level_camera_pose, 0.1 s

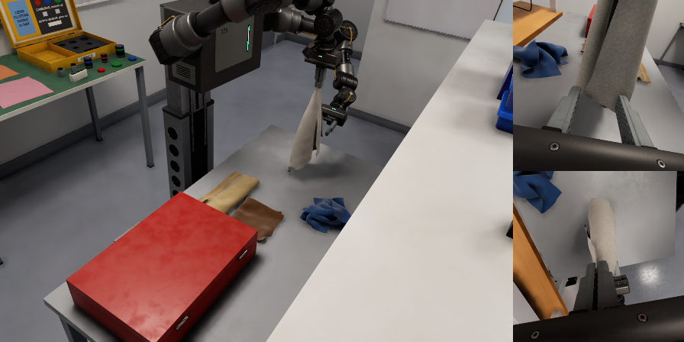R 253 558 1254, 3 100 4, -83 0 56, 2. L 310 790 1339, -53 30 -79, -83 0 56, 45. Base. Camera 941, 4 60 80, 100 -7 0
R563640564503600504417500556002 L578698585447530421417500556045 B500500500

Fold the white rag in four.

R563640564503600504417500556003
